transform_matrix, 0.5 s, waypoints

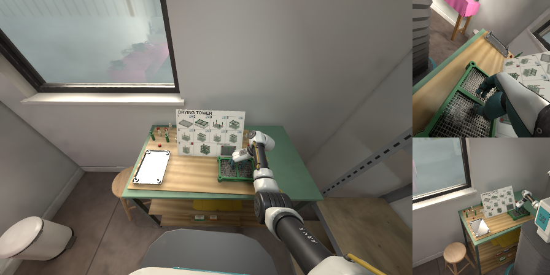R 517 -143 69, -1 0 -100, -3 100 0, 23, tips 15 28 125, 24 66 125, 6 66 125, -10 40 66, -22 39 59. Base. Head 4 46. Camera 73 3 762, 69 5 -72, 7 -100 0
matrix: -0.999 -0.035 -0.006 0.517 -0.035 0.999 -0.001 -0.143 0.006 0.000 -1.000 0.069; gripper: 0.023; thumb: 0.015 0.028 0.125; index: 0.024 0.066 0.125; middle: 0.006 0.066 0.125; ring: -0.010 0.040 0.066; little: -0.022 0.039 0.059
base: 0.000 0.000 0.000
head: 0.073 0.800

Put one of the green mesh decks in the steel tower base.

matrix: -0.999 -0.035 -0.006 0.517 -0.035 0.999 -0.002 -0.143 0.006 -0.002 -1.000 0.063; gripper: 0.000; thumb: 0.015 0.039 0.124; index: 0.024 0.059 0.125; middle: 0.006 0.057 0.125; ring: -0.010 0.041 0.066; little: -0.021 0.039 0.060
